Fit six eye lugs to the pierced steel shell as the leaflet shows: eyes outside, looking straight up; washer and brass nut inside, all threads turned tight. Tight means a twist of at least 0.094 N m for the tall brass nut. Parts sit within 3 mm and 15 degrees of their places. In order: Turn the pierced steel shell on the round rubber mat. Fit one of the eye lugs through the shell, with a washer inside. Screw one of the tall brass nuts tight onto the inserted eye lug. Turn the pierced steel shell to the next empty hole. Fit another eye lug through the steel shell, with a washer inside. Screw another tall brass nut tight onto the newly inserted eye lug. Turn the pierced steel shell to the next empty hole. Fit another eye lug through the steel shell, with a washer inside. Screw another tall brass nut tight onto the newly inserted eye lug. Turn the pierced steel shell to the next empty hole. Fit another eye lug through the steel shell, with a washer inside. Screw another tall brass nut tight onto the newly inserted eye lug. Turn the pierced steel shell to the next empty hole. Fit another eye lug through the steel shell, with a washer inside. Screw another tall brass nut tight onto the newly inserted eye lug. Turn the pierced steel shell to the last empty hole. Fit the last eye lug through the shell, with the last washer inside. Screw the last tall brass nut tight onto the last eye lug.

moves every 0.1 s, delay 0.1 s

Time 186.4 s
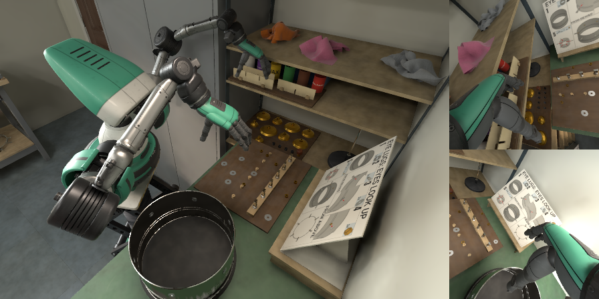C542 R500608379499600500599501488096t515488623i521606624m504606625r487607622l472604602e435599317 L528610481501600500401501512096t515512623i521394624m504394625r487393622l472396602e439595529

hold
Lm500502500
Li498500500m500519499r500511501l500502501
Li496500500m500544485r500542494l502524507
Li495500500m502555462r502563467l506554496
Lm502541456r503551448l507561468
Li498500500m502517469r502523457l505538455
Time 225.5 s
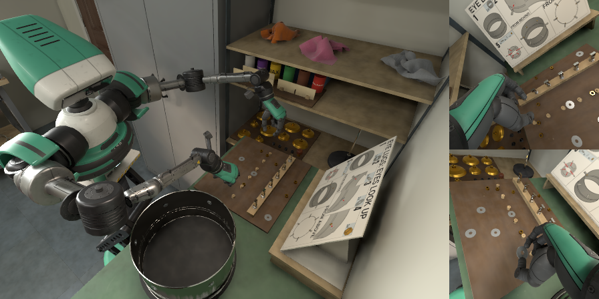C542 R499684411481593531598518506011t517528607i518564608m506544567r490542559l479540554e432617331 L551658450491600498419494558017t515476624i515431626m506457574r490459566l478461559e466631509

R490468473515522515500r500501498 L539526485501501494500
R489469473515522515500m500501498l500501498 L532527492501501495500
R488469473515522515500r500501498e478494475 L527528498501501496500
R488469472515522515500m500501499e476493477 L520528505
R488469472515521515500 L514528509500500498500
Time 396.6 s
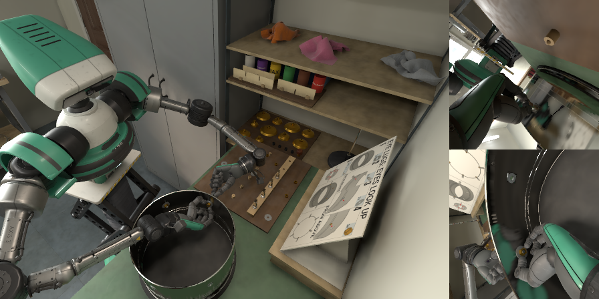C542 R486679378546500589552581473010t518529606i517565608m506544574r490540566l479539560e383640295 L493679387455501411581460458000t516462624i518447626m506455563r490457556l478458551e474651473

hold
hold
R501500499t500504501i501495500 L500499500499500499500
L500499500498500498500
R500500500t500504500i501494500 L500500500498500497500
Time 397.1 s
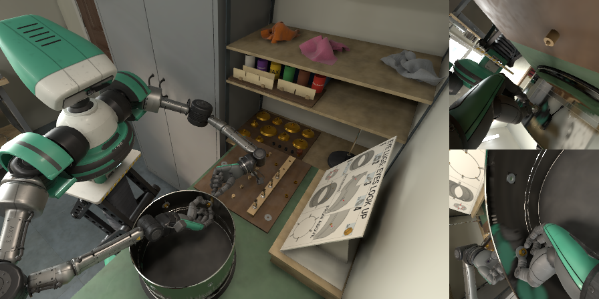C542 R486679378546500589552581473009t518530606i518564608m506544574r490540566l479539560e383640295 L493679387455500411581459459000t516462624i518447626m506455563r490457556l478458551e474651473

R500500500501500501500t500503500i501494500 L500500500499500497500
Ri501494500e503496500 L500500500499500497500
R500499500501500502500t500498499i500499499 L500499500498500496500
R500499501502500505500t500501498i500497497m500500499r500500499l500500499 L500499500496500492500
R500499501504500508500t501505496i501494495m500500497r500500497l501500497 L500499500493500487500e500495514
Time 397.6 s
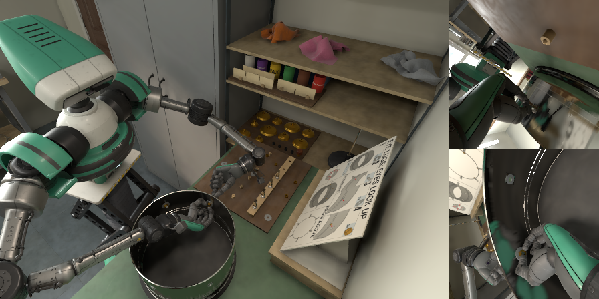C542 R486679377546500589551582474003t517533607i519558609m506544574r490540566l479539560e384638295 L493679387455500411579454460000t516462624i518447626m506455563r490457556l478458551e474651475

R499499501507500513500t501506497i501493496 L499500500488500479500
R499499501509500517500t501506497i502491496m500500497r500500497l501501497 L499500500485500472500
R500499501511500520500t500506498m500500497r500500497l501500497 L500500500482500466500
R500498501512499522500i501491496m500500497 L501500500481500463500
R500498501513499524500m500500497r500500497l500500498 L501500500480500462500e489498536
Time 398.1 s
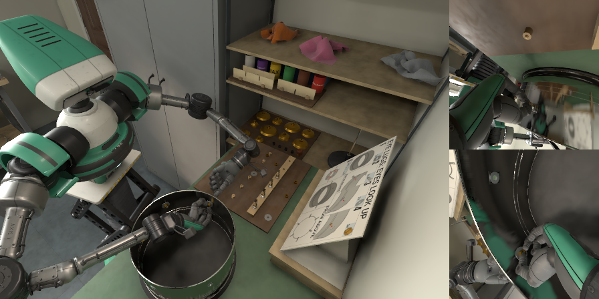C542 R486679377547500589528595485002t518534606i520558608m506544570r490540562l479540556e387635295 L493679387455500411552419474000t517462624i518447626m506455563r490457556l478458551e473650487

R500498501513500524500 L500499500479500462500
R500498501512500524500t501506497i502491495m500500497r500501497l500500498 L500499500479500462500
R500498501512500523500 L500499499479500461500
R501498501513500523500m500500497r500501498l500501498 L500499499479499461500
R501498501513500524500e515502506 L499498499479499462500e483507524
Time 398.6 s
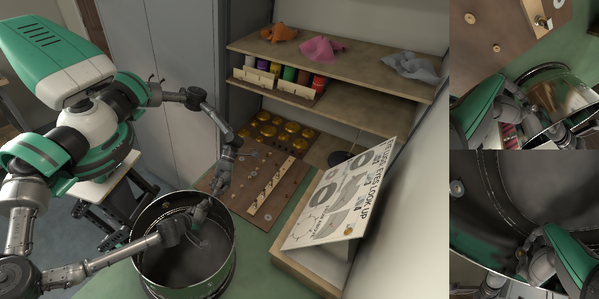C542 R486679378546500589486599507001t518534606i519558609m506544565r490541558l479539553e392637297 L494679387454500411485401507000t517462624i518447626m506455563r490457556l478458551e465651503

R501498501513500524500 L499498499479499462500
R501498501512500523500t500505498m500501499r499501499l500501499 L500498499479500462500
R501498500512500523500 L499498499479500462500
R501498501512500523500 L499498498479500462500
R500499501512500522500i501490494r500502499l500501500 L499498498480500465500
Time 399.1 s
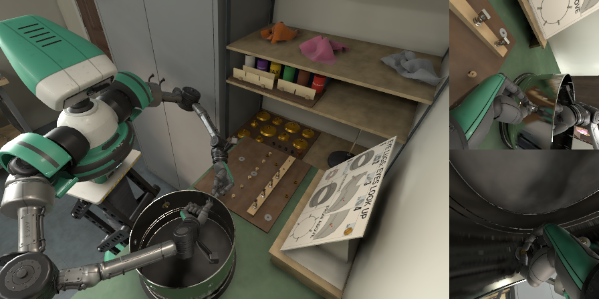C542 R486678378546500589448581527002t518535605i519558609m506545563r490542556l478541551e399639300 L494679387454501411427442537000t517462624i518447626m506455563r490457556l478458551e456658512

R500499501510500520500 L499499499482499469500
R501499501508500515500 L500499500485499475500
R501499501506500511500 L500499500489499482500
R500499501503500506500e504508504 L500499500493500491500
R500499501
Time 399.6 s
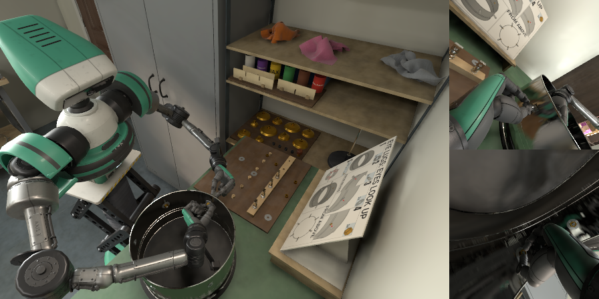C542 R486678377546499589426555539002t518535605i518558609m506545563r490543556l478542551e404642303 L494679386455502411411497545000t517462624i518447626m506455563r490457556l478458551e440680505

hold
hold
Rt500502499i501495497 L499499501501500502500
R499499500499500499500t499500500i500499500 L499499500502500504500
R499499500497500495500t500499500i500501500 L499499500504500509500
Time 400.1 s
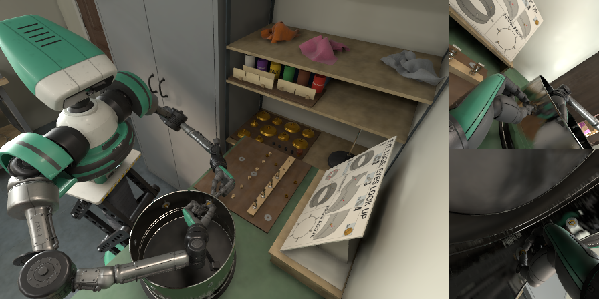C542 R486678377546500589425553539002t518534605i518558609m506545563r490543556l478542551e404644303 L494679386455500411411499545000t517462624i518447626m506455563r490457556l478458551e439681504

R499499500495500490500t500498500i500502500 L498499500507501515500
R499500500492500485500t500497500i500502499 L498500499513501524500
R499500500490500481500t500496500i500502499 L498501499518501531500
R500500499488500478500t500496500i499506499m500499504r500498504l501498502 L498501500520501537500
R499501499487500476500t500498501m500498507l500499503 L498502501522500540500e530455500
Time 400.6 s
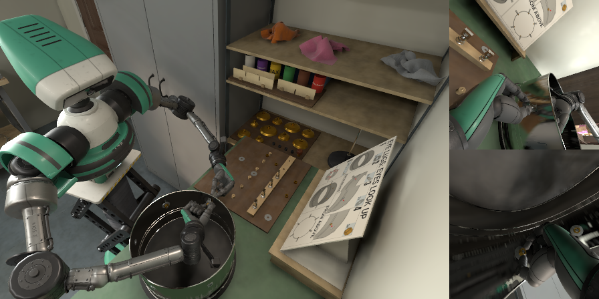C542 R486678378546499589438571533007t518531605i518561609m506545563r490543556l478542551e400642301 L494679386454500411417463542000t515461624i518447626m506455563r490457556l478458551e451665511

R499501499486500475500m500498508r500498507l501498505 L498501501524500543500
R499500500486500474500i500500499m500500506r500500504l500499504 L499500501525500544500
R499500500485500473500i500499500m500501504r500500504e485492493 L499500501525500545500
R499501501485500473500r500500502l500500502 L500499501524501545500
R500500501486500473500i500499500m500500502r500500502 L500499500524501546500
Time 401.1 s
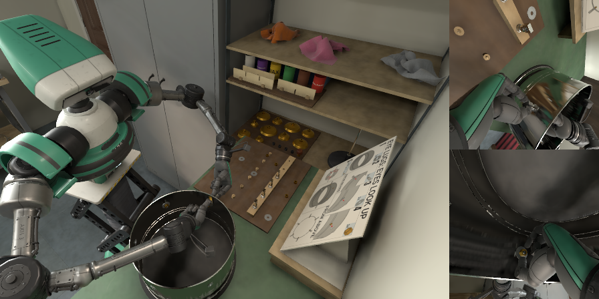C542 R486679378546500589478597512010t518529606i517566608m506543572r490541563l478540557e393639297 L493679387456500410472405514000t516462624i518447626m506455563r490457556l478458551e464650507

R500501500486500473500r500500502l501500502 L499499500524501546500e520493462
R500501499485500473500m500500501 L499499500524501545500t504487495i501514494
R500501500485500473500r500499501 L500498500524500545500
R500500500487500475500 L499498500522500542500
R500501500488500478500 L499499500520500538500
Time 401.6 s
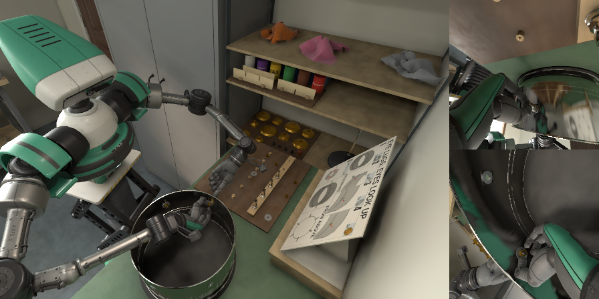C542 R486679378546500589527595486010t518529606i517565608m506543574r490541566l479540559e386638295 L493679387455501411550418474000t517462624i518448626m506455563r490457556l478458551e473648488

R500500501491500482500e495502499 L500499500515500530500
R499500501494500487500 L500500499511500522500
R500499500496501493500 L500500500506500512500
L499500500
hold
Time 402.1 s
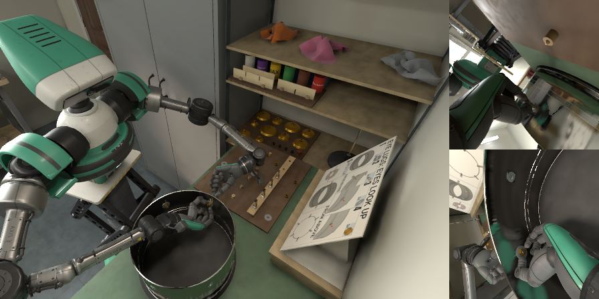C542 R486679378545500589552581474010t518529606i517565608m506543574r490540566l479540559e384639295 L493679387455501411581459459000t517462624i518448625m506455563r490457556l478458551e474650474

R500500500500500500500 L500500500499500500500
hold
hold
hold
hold
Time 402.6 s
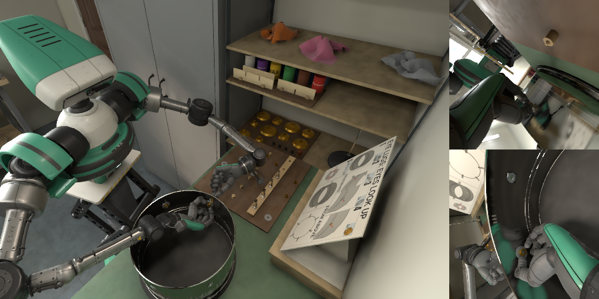C542 R486679378546500589552581473010t518529606i517565608m506543574r490540566l479540559e384640295 L493679387455500411581459459000t517462624i518448625m506455563r490457556l478458551e474650474

hold
hold
R500500500502500503500t500505500i501495500 L500499500500500499500
R500500500503500506500 L500499500499500498500
R500499500504500507500i501495500 L500500500498500497500
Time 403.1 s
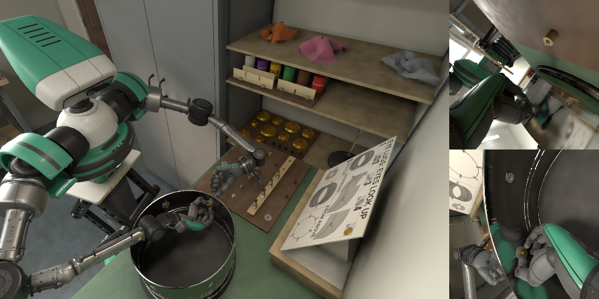C542 R486680378546500589550583474006t518532606i518563608m506543574r490540566l479540559e384639295 L493679387455500411581458459000t517462624i518448625m506455563r490457556l478458551e474650474

R500500500503500506500i500495500
R500500500502500504500i500495500 L499500500499500498500
R500500500502500503500t500497500i500499500 L499499500498500496500
R500499501503499505500t500501498i500498498m500500499r500500499e502494499 L500499500496500492500t502486495i501513495
R500499501504500508500t501505497i501496497m500500497r500500497l500500497 L500500500493500487500
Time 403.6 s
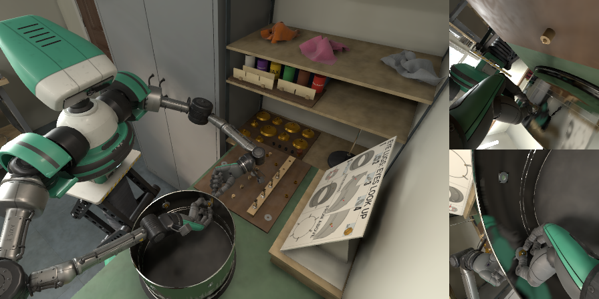C542 R486680378546499589542588479004t517532607i518558608m506543574r490540566l479540559e385637295 L493679387455500411578452460000t517462624i518448625m506455563r490457556l478458551e474650475

R500499500506500512500t501507496i501494496 L500500500489500479500
R499499500508500516500t501506498m500500497r500500497 L500500501485500472500e498494529
R500499500510500519500t501507497i502492496m500500497r500500497l501501498 L500500501482500466500
R500499500511500521500t500507498m500500497l501501498 L501500500480500463500
R500499500512500522500m500500497r500500497l501501498 L501499500480500461500
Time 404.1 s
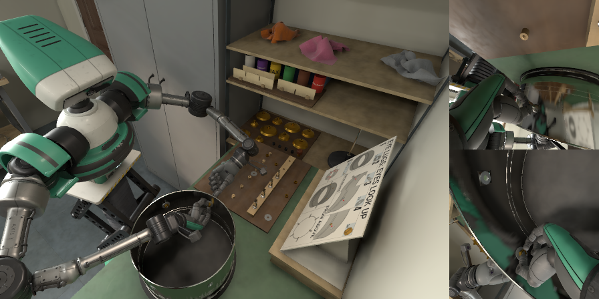C542 R486679378546500589517598491002t518534606i519558608m506543570r490540561l479540555e388636295 L493679387455500411546415476000t518462624i517447626m506455563r490457556l478458551e473648487

R500499501512500522500i501492496m500500497l500500498 L501499500480500461500t500486495
R501498501512500522500t501507497m500500497r500501497l500500498 L500499500479500461500e485501533
R501499500511499522500 L500499499479500462500
R501499500511499522500m500500497r500501498l500501498 L500499499479500462500
R500499501512500522500 L500499499479500462500
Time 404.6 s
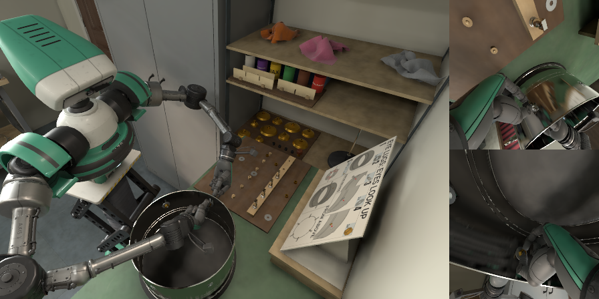C542 R486679378546500589478597511001t517534606i519558608m506543565r490541558l479541552e393638297 L494679387454500411478403511000t517462624i517447626m506455563r490457556l478458551e466649504

R500499501512500522500e514502506 L500499499479499461500
R501499500512500522500m500501499r499501499 L499498499479499462500
R501499500511500522500 L499498499478500462500
R501499500511500522500 L499498499478500462500
R501499500510500520500 L499498498480500465500
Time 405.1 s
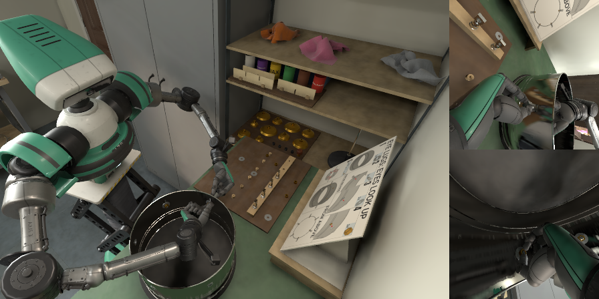C542 R486678378546500589442576530001t518535606i519558608m506544563r490542556l478542551e400639300 L494679387454501411423449539000t517462624i517447626m506455563r490457556l478458551e456657512

R500499501509500518500 L499498499482499469500
R500499501508501514500 L500499500486499476500
R500499501506501510500 L500499500489499482500
R500499501503500506500 L500499500493500491500
L499499501497500497500
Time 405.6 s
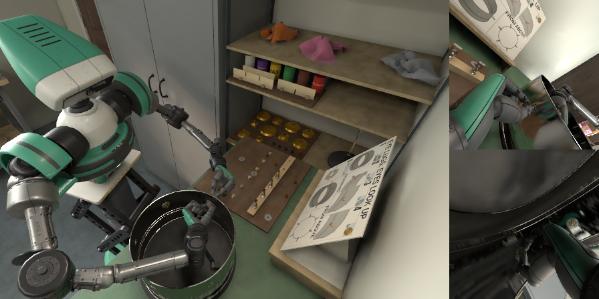C542 R486678378546499589425554539001t518535606i519558608m506544563r490542556l478542551e404643303 L494679386455501411411499545000t517462624i517447626m506455563r490457556l478458551e441679506

R500500501
hold
Rt501504498i501493496r500501500
R500499500499500499500t500501500i500498499 L500499500500500502500
R500499500498500498500t500499500i500501500r500499500 L500499500502500504500
R499500500497500495500r500499500 L499499500505501509500
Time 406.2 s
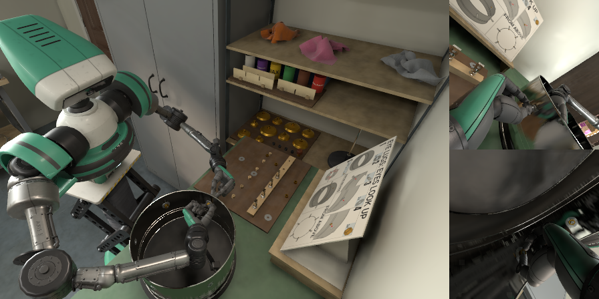C542 R486678378546500589425553539002t518535606i519558608m506544563r490542556l478542551e404643303 L494679386455500411411499545000t517462624i517447626m506455563r490457556l478458551e439681504

R499500500495500491500t500497501i500502500 L498499500507501514500
R499500500492500485500t500497501i500502500 L498500499512501523500e533456519
R499500500490500480500t500495501i500506500m500500502r500500501l500499501 L498500500517501532500
R499500499488500477500t500497499i499505499m500499506r500500502l501498503 L498501501521500538500
R499500499487500476500t500499499i499503499m500498507r500499506l500498505 L499502501523500540500
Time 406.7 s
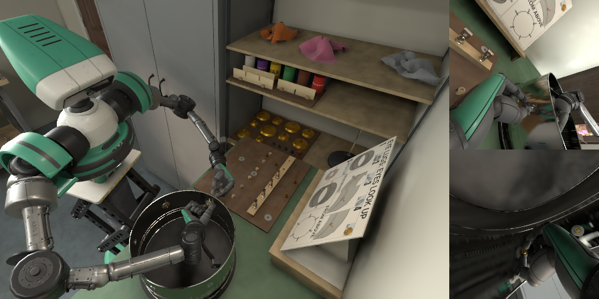C542 R486678378546500589438572532008t518531607i519562609m506544563r490541557l478541551e401641301 L494679386454499411417463543000t515462624i517447626m506455563r490457556l478458551e452664512

R499500499486500475500m500499507r500499505 L499501501524500542500
R499500500486500474500m500500505 L499500501524500544500
R499500501486500473500t500500501m500501504r500500502l501500502 L499500501525500545500
R499501501486500473500r500500502 L500500501525501546500
R500501500486500473500r500500502l501500502 L500499500524501546500
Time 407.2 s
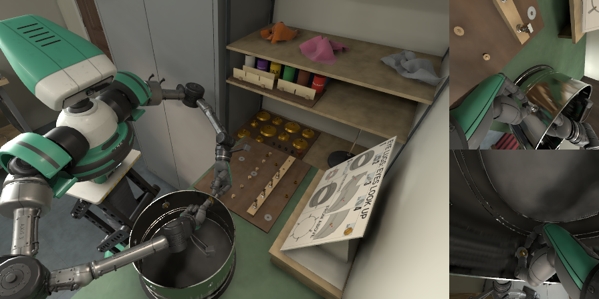C542 R486679378546500589478597512010t518529606i518565608m506543573r490540563l478539557e393639297 L493679387455500410471405514000t515462624i517447626m506455563r490457556l478458551e464649507

R500501500485500474500i500499500r500500502l500500502e488493495 L499499500524500545500e519493463
R500501500485500474500r500500502 L499498501524500545500
R500500500486500473500 L500498501523500545500
R500501500487500475500 L500499500522501543500
R500501500488501477500 L500499500520501539500
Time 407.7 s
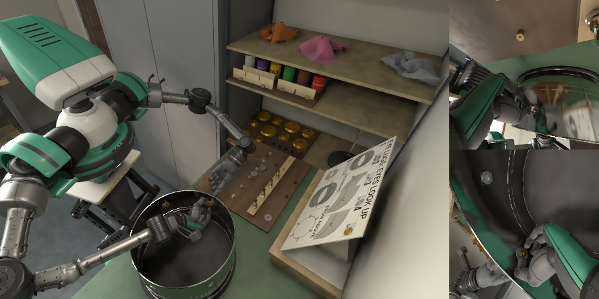C542 R486679378545500589527595487010t518529607i518565608m506544574r490540566l478539559e387637295 L493679387455501410550418474000t515462624i517447626m506455563r490457556l478458551e473647488

R500500501490501482500 L500499501515500530500
R500500501493500487500 L499500501510500521500
R500499500496500493500 L499500501506500512500
hold
hold
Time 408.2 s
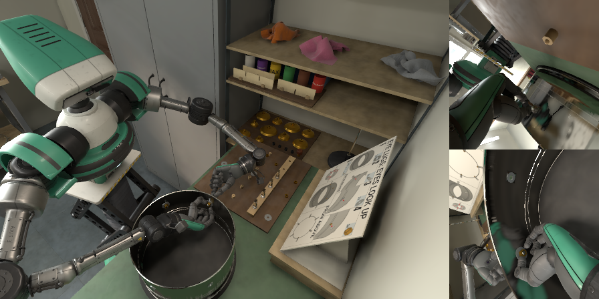C542 R486680378546500589552581473010t518529607i518565608m506544574r490540566l478539559e384639295 L493679387455500411581459459000t515462624i517447626m506455563r490457556l478458551e474649474

hold
hold
R500500500499500498500t500501500i500499500 L501499501499500499500
R500501500498500496500t499505500i500495500 L500499501499500498500
L500500501498500497500
R500500500499500498500i501495500 L500500501498500497500
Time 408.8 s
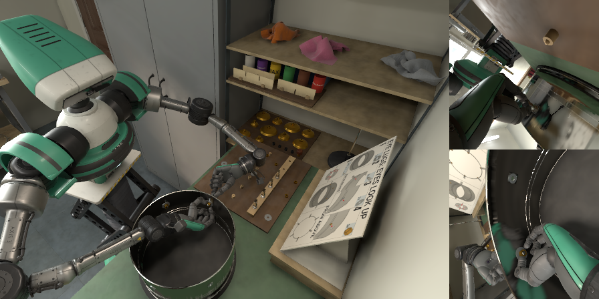C542 R486680378546500589554579472008t518531607i518563608m506544574r490540566l478539559e383640295 L493679387455500411581458459000t515462624i517447626m506455563r490457556l478458551e474649474

Rt500498500i500495500 L500500500498500497500
R500500500501500501500t500497499i500495500 L501499500498500497500e501495504
R500499500503500505500t500499499i500499499 L501499500496500492500
R500499501504500509500t501504498i501498498m500500499r500500499l501500499e507486499 L500499501493500486500
R500498501507500514500t501507497i501495496m500500497r500500497l501500497 L499500501489500479500
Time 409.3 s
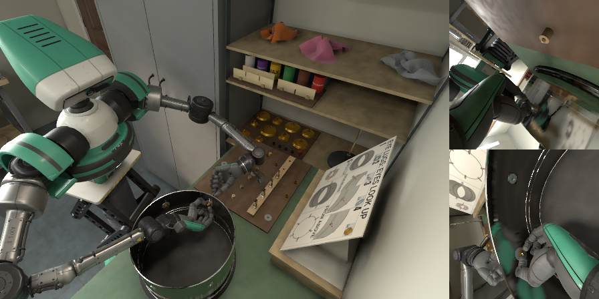C542 R486680378546499589553580473004t517531606i518557608m506544574r490540566l478539559e384640295 L493679387455500411577450461000t516462624i517447626m506455563r490457556l478458551e475648476

R499499501509500518500t501507497i501494497 L500500501485500472500
R499499501511500521500t501507497i501492496m500500497r500500497 L500501500482500467500
R500499501512500523500m500500497r500500497l501500498 L501500500481500463500
R500498501513500524500m500500497l501501498 L501499500480500461500
R500498501513500525500m500500497r500500497l500500498 L500499500479500461500
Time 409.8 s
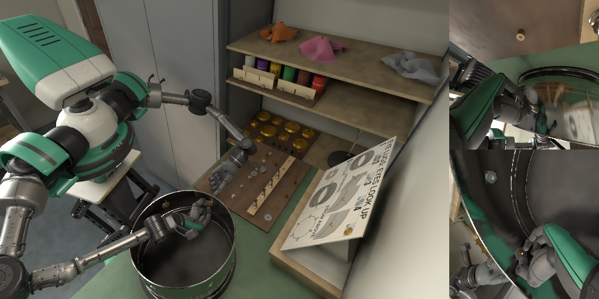C542 R486680378546500589524596487002t518533606i518558607m506544570r490540562l479539556e388635295 L493679387455500411540411479000t516462624i517447626m506455563r490457556l478458551e472647490

R501498501513499525500m500500497l500500498 L500499500479500462500e486501533
R501499501513499524500m500500497r500501497l500500498 L500500500479500462500
R501499501513500524500 L501499499479499461500
R501498501513500525500m500500497r500501498l500501498 L500499499479499461500
R501499501513500525500e515502506 L500499499479500462500
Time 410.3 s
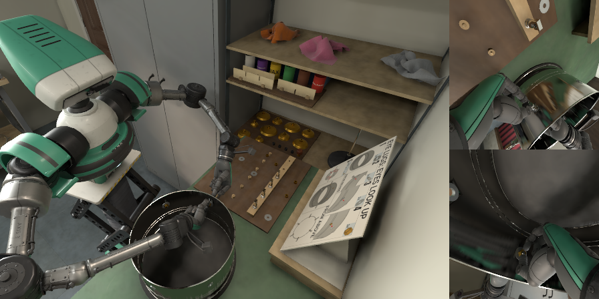C542 R486679378546500589481598510002t518534606i518558608m507544565r490541558l479540553e393637297 L493679387454500411471405514000t516462624i517447626m506455563r490457556l478458551e465649506

R501499501513500524500 L500498499479500462500
R501499501513500524500m500501499r499501499l500501499 L499498499479500462500
R501499501513500524500 L499498499478500462500
R501499501512500523500 L500498499480500465500
R501499501511500521500r500502499 L500498499482499469500
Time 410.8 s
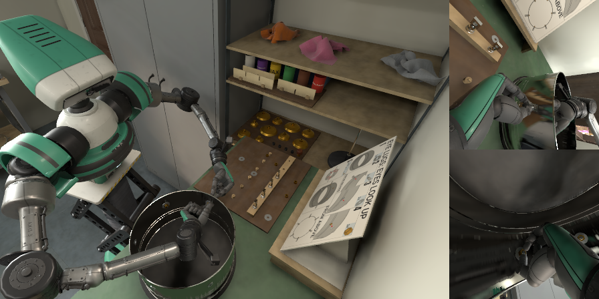C542 R486678378545500589442576530002t518534606i518558608m507545563r490542556l478541551e400639300 L494679386454501411420456541000t516462624i517447626m506455563r490457556l478458551e454661512

R501499501508501516500e508511507 L500498500485499475500
R500500501506500511500 L500498501488499482500
R500500501503500506500 L500498501493500491500
R500501501501500503500
L500498501499500500500
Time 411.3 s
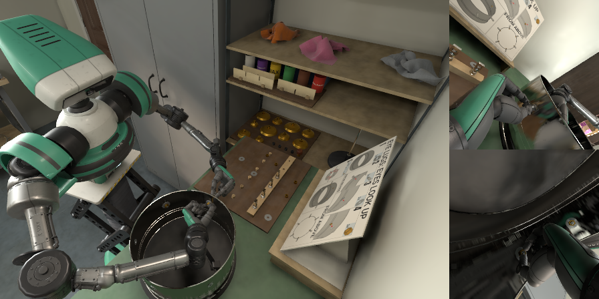C542 R486678378546500589425554539002t518534606i518558608m507545562r490543556l478541551e404643303 L494679386455501411411499545000t517462624i517447626m506455563r490457556l478458551e440680505

hold
hold
Rt500504498i501493497 L500498500500500502500
R499500500499500498500t500502499i500498499 L500498500501500504500
R499500500497500495500t500499500i500501500 L499498500504501509500
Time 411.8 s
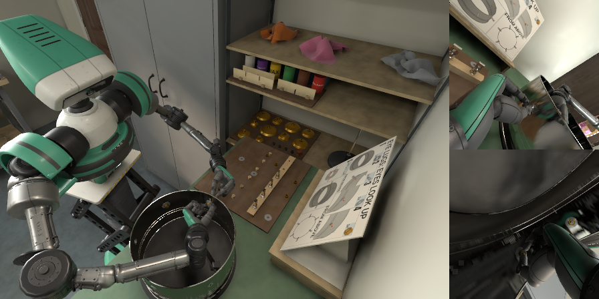C542 R486678378546500589425553539002t518534606i518558608m507545562r490543556l478541551e404643303 L494679386455500411411498545000t517462624i517447626m506455563r490457556l478458551e440681505

R499500500495500491500t500498500i500502500 L498498500508501514500
R499500501492500485500t500497500i500502500 L497499499513501523500t501487496i502515494
R499500501490500480500t500497501i499503500 L497500500517501532500e541441517
R499499500488500477500t500496500i499505500m500500502r500499501l500499501 L498501500520501538500
R499500499487500476500t500498500m500499506r500499502 L500501501522500540500
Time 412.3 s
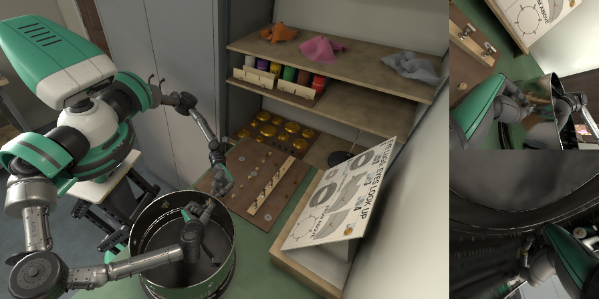C542 R486679378546500589441575531007t517531606i518561608m507545562r490543556l478541551e401642301 L493679386454499411420456541000t514462624i516448626m506455563r490457556l478458551e452664512

R499500499487500475500m500498507r500498506l500499504 L500501501524500542500
R499500500486500474500m500499507r500499504l501499504 L500501501525500544500
R500500500486500473500m500500506r500499506l501499506e485492493 L500500501525500545500
R500500500486500473500r500499505 L500499501525500545500
R500501500486500473500l500500504 L500499501525501545500t503486495
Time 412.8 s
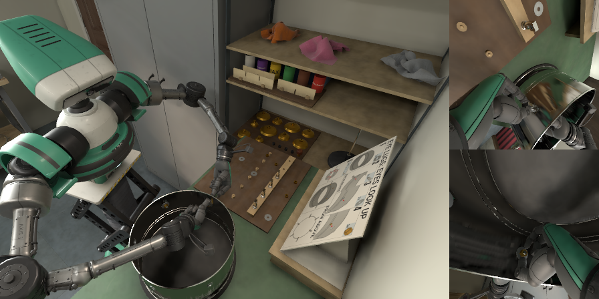C542 R486679378546499589483598509010t518529606i517564608m507543573r490541563l479539557e393639297 L493679387455500410480403510000t515462624i516448626m506455563r490457556l478458551e465648507

R500501500485500473500 L500499501524501546500e518494463
R500501500485500474500r500500501 L500499501524500546500
R501500501486501474500 L500499501523500545500
R501501501487501475500m500500501 L500499501522500543500
R500501501488500477500 L500499501520500539500
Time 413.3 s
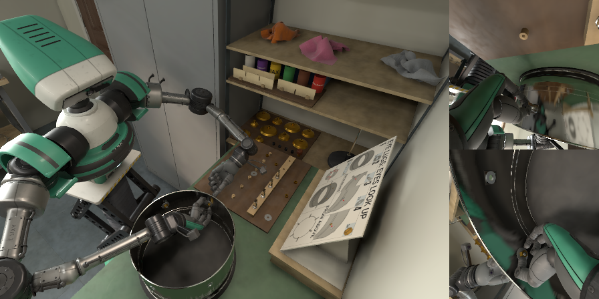C542 R486680378546500589531594484010t518529606i517565608m507543574r490540566l478539560e387637295 L493679387455501411556423471000t515462624i516448626m506455563r490457556l478458551e473645488

R500500500490500482500 L501499501515500530500
R500500500493500487500 L500499501510500521500
R500500500496500493500 L500499501505500512500
L500500501502500505500
hold
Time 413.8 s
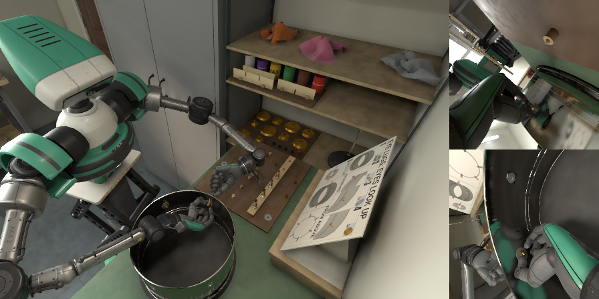C542 R486680378545500589553581473010t518529606i517565608m507543574r490540566l478540560e384640295 L493679387455500411581459459000t515462624i516448626m506455563r490457556l478458551e475648474

hold
hold
R500500500499500498500t500502500i500498499 L500500501499500499500
R499500500498500496500t500505500i501495500
R499500501498500496500i501495500 L501500501499500498500
R499500500498500497500i501495500 L501500501499500498500
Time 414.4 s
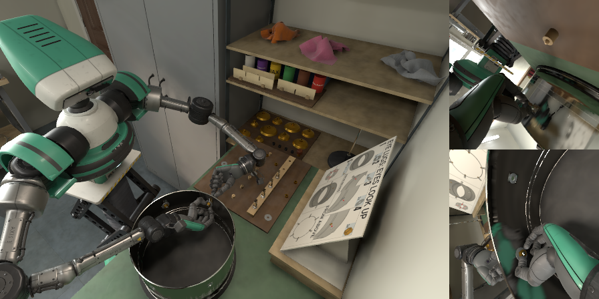C542 R486680378545500589555579472006t518532606i518562608m507543574r490540566l478540560e383641295 L493679387455500411581459459000t515462624i516448626m506455563r490457556l478458551e475648474

Rt500501500i500495500 L500499501499500498500
R500500500501501501500t500497500i500495500 L500499501499500498500e501496504
R501499501503501506500t500500499i500498499e505491499 L500500501497500494500e501495507
R500499501505500510500t501504498i501497497m500500497r500500498l501500498 L501500501494500490500
R500498501508500515500t501508496i501495496r500500497 L501499501491500484500
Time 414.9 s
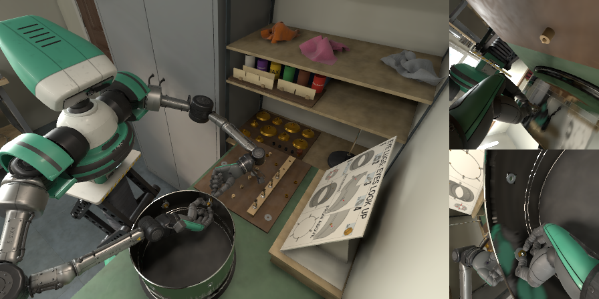C542 R486680378546500589552581473003t517532606i518557608m507543574r490540566l478540560e383640295 L493679386455501411578451460000t516462624i516448626m506455563r490457556l478458551e475647475

R500499501511500520500m500500497l501500497 L500500501489500479500
R500499501513500524500t501508496i502492496m500500497r500500497 L500500501486500474500
R500499501514499527500t501507497m500500497r500500497l501500498 L501500501485500471500
R501498501515499528500i501492496m500500497l500500498 L501500501485500471500e494495529
R501498501515499528500m500500497r500500497l500500498 L501500501484500471500
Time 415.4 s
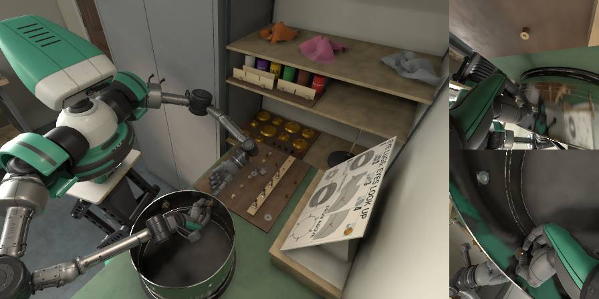C542 R486680378546500589516598492002t518534606i520558608m507543569r490540561l479540556e388635295 L493679387455500411549417475000t516462624i516448626m506455563r490457556l478458551e474646486

R501498501515500528500 L501500501484500470500
R501499501515500528500m500500497r500501497l500501498 L501500501484500470500
R501498501515500528500 L501499500484500470500
R501498501515500529500m500500497l500501498 L501499500484500470500e489501524
R501499501515500529500m500501498r500501498l500501498 L501499500484500470500
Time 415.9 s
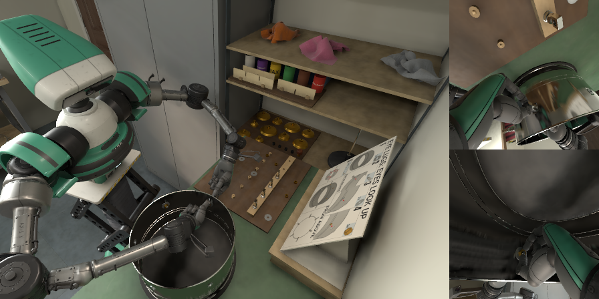C542 R486679378546500589466592518002t518534606i518558608m507543565r490541558l479541553e395637298 L493679386454500411498400501000t517462624i516448626m506455563r490457556l478458551e469646500

R501499501515500528500e518505509 L501499500484499471500
R501499501514500526500 L500499500485499473500t500486495i503514495
R501499501512500523500t500507497m500501499r499502499 L500499500487500476500
R501500501510500518500 L500499500490500481500
R501500501508500513500e507513506 L500499500492500487500
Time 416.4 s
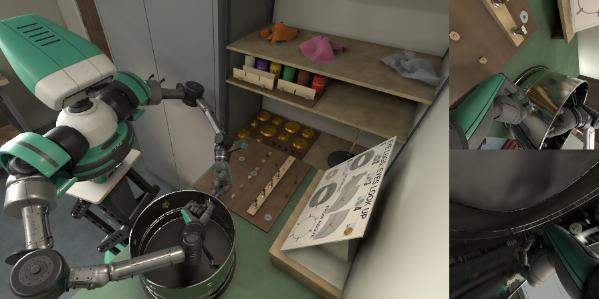C542 R486678378546500589429559537002t518534606i518558608m507545562r490543556l478542551e403640302 L493679387454501411450417525000t516462624i519448626m506455563r490457556l478458551e462649510

R501501501504500507500 L500499500495500493500
R500501501 L500499500
hold
hold
Rt500505498i501494497 L500499500501500501500t503486495i500514494
R499500500499499498500t500502499i500498499 L500499500502500503500
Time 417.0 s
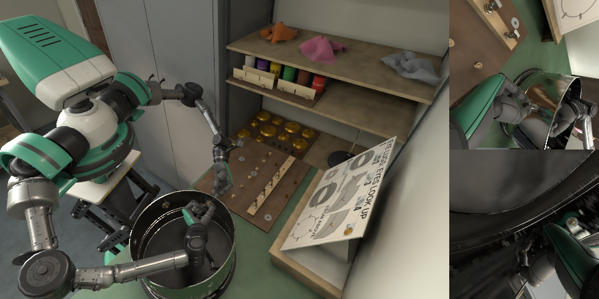C542 R486678378546500589425554539002t517534606i518558608m507545562r490543556l478542551e404643303 L494679387454500411445421528000t515462624i520448626m506455563r490457556l478458551e461650511

R499500500497499494500t500499500i500501500 L500499500504500508500
R499500500494500488500i500502500 L500499500507500513500
R500500501489500480500t500498500i500503500 L499499501511500522500
R499500500486500473500t500497500 L499499501516500530500t505486495e514489483
R500501500483500468500t500494502i499505500m500499502r500499501l500499501 L500500501520500537500
